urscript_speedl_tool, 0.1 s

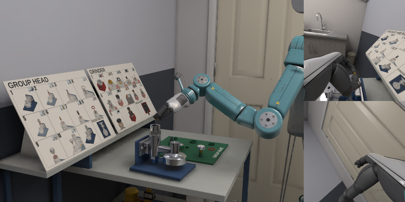R 793 122 1955, -94 1 34, 31 -33 89, 96, tips 15 -12 123, 21 106 124, 4 106 125. L 12 295 1227, -75 64 16, 21 0 98, 0, tips 18 -36 106, 19 -54 108, 7 -44 65. Base. Camera 485, 0 19 98, 100 -1 0

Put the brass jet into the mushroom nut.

speedl(in_tool([0.000, 0.000, 0.000, 0.00, 0.00, 0.00]), a=5) # right
rq_move(0) # right
set_thumb([0.000, 0.000, 0.000]) # right
set_index([0.000, 0.000, 0.000]) # right
set_middle([0.000, 0.000, 0.000]) # right
speedl(in_tool([0.001, 0.001, 0.007, 0.00, 0.00, 0.00]), a=5) # left
rq_move(255) # left
set_thumb([0.000, 0.000, 0.000]) # left
set_index([0.000, 0.000, 0.000]) # left
set_middle([0.000, 0.000, 0.000]) # left
set_base([0.000, 0.000, 0.00])
